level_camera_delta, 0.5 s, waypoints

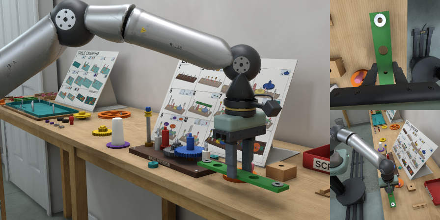R 153 277 833, 0 100 0, -79 0 -61, 35. Base. Camera 328, 0 17 98, 100 1 0

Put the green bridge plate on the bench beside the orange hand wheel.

R502537495500500500465
